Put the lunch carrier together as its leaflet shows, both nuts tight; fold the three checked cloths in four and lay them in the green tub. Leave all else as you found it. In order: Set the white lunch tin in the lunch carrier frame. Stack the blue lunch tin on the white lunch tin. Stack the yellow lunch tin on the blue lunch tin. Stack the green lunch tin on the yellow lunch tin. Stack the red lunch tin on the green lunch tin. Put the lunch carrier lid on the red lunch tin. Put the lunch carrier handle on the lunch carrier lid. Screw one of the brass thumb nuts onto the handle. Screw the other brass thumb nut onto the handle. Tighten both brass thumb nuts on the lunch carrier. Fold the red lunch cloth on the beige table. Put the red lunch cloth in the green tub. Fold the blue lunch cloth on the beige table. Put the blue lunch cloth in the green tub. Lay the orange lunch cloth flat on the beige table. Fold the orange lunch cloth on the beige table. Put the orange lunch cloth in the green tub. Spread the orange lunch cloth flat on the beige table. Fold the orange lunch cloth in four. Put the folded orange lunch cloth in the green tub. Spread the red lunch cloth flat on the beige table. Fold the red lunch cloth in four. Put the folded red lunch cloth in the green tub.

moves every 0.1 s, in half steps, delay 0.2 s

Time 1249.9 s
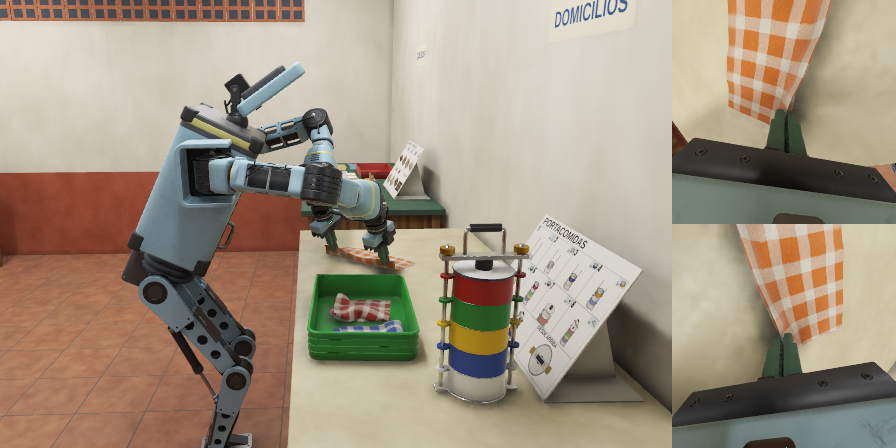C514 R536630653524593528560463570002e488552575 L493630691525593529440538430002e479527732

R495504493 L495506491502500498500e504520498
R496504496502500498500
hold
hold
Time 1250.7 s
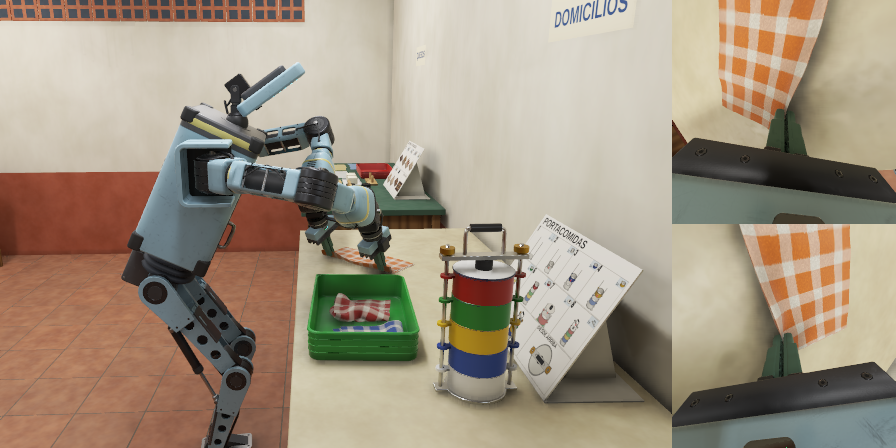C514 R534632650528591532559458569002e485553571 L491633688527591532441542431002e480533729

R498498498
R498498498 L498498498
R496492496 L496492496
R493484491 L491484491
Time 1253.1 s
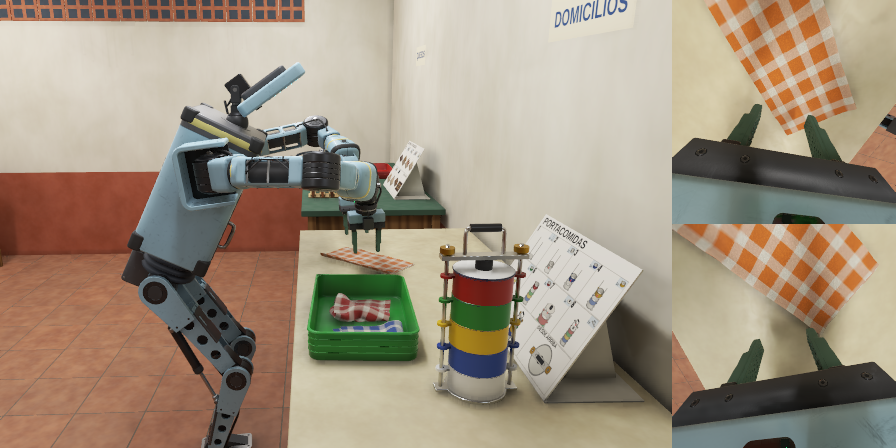C514 R520618650502600508600498507075e489543579 L515618701503600494400502491073e475535765

R491506533506532499500 L524506482494536503500
R492506537506534497500 L524504480494536501500
R490506537506536499500 L524504480494536501500
R490506537506536499500 L522506480494534501500
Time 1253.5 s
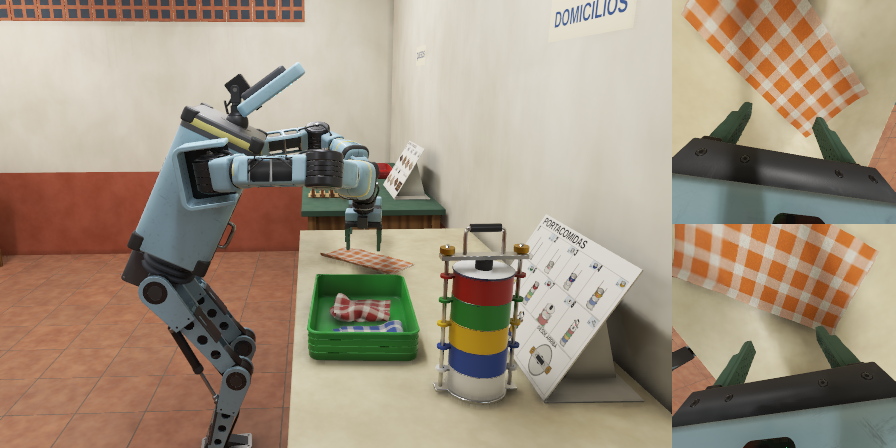C514 R519618655503599510599499485085e490543581 L520619700497599489401498514085e477540763

R490506537506534499500e508498523 L522508480494534501500
R492506537506534499500e507494525 L522506482496536502500
R492506535506534497500 L524506480494536501500
R493506531504532496500 L522506482494532499500
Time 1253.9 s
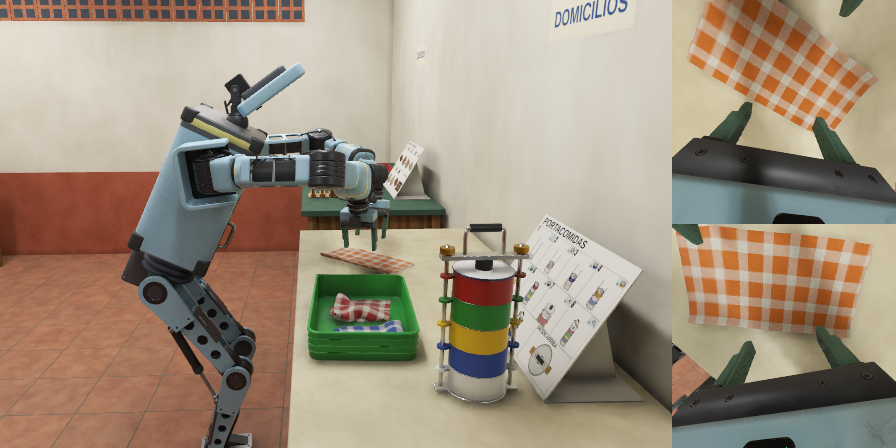C514 R517620663507599513591499459085e492544586 L525620695492599486408498540085e479546758

R493506525504526498500 L518506486496526502500
R496502518504518500500 L513502491498518500500
R497502512502510500500 L507502493498512500500
hold
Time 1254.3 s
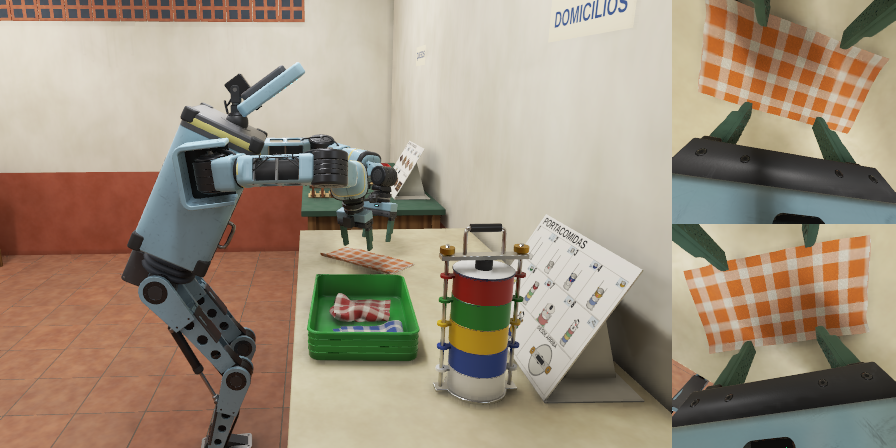C514 R515621670513598515579499439085e493544591 L530621692487598485421499561085e481550750

R500500502500502500500
hold
hold
R500504500 L500504500
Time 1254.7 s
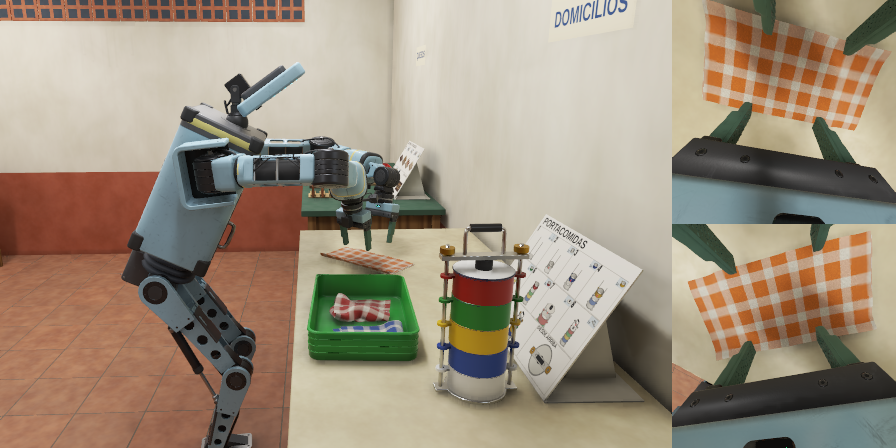C514 R515621672513598515576500435085e493544592 L531621691486598484424500565085e481551748

R502510500 L498508500
R504522500 L496516500e500500500
R506530503 L494524497
R506536503 L492528495
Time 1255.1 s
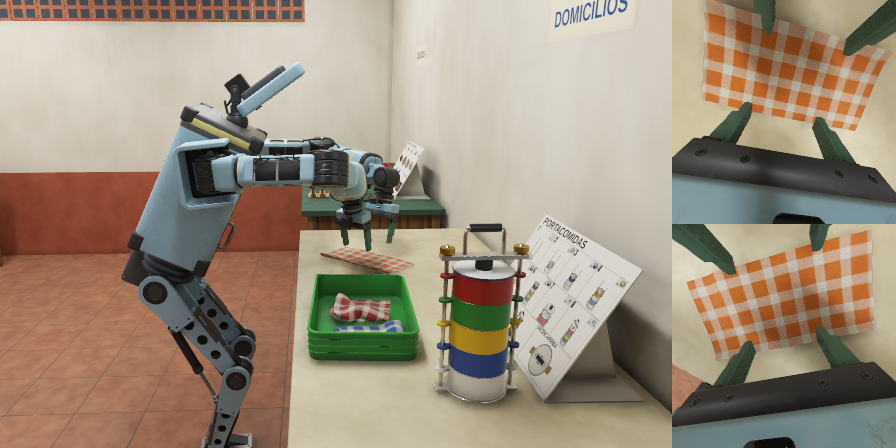C514 R515622672513598515576500435085e494546593 L531623691486598484424500565085e481551748

R506536503 L490532497
R504532502 L492532497
R502528500e501510506 L494530499
R502520500 L496524498
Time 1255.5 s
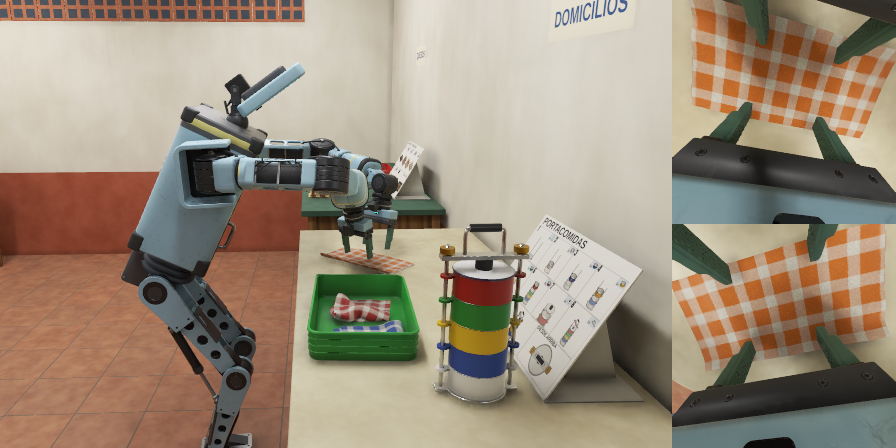C514 R516630672513598515576500435085e494551594 L529629690486598484424500565085e481555748

R502514500 L496520500
R500510500 L498516500
R500506500 L500512500
L500508500
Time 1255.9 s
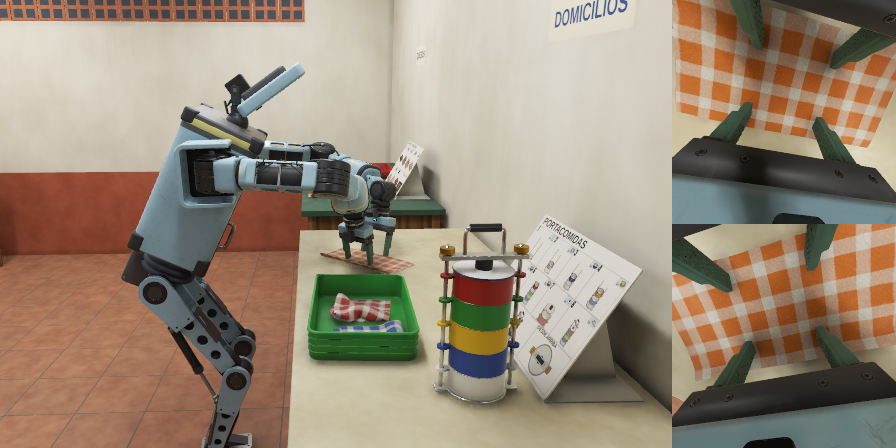C514 R517634673513598515576500435085e494552595 L528634690486598484424500565085e481557748

hold
hold
hold
R500502500 L500502500
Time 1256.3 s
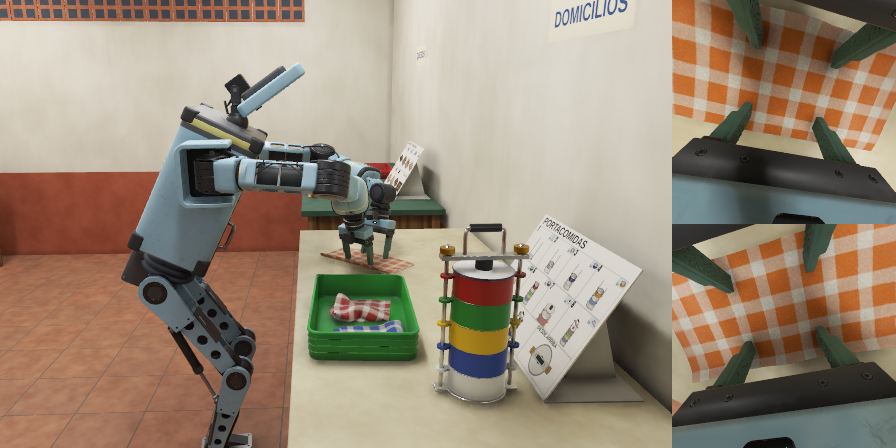C514 R517635673513598515576500435085e494552595 L528635690486598484424500565085e481558748

L500504500
R500502500
hold
hold
R500504500
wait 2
R500504500502500500490 L500502500500500500490
R500504500502500500490 L500502500500500500490
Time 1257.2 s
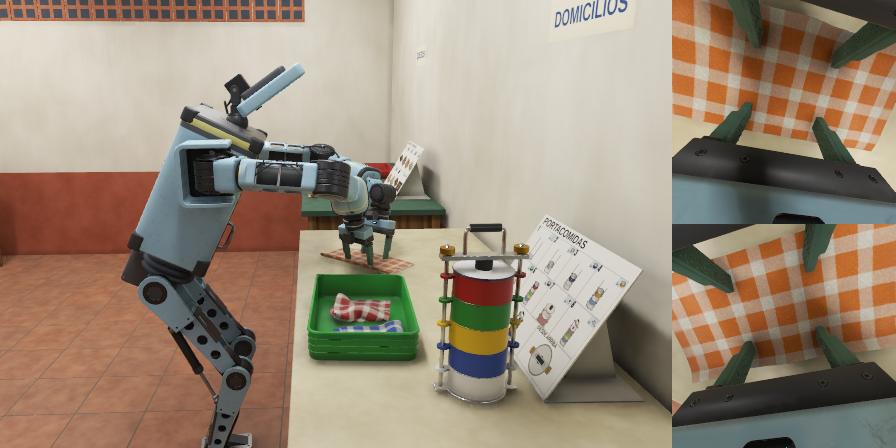C514 R517635673514598515576499435085e494552595 L528636690486598484424500565085e481558747

hold
hold
R500504500500500502493 L502502500500500500492
hold
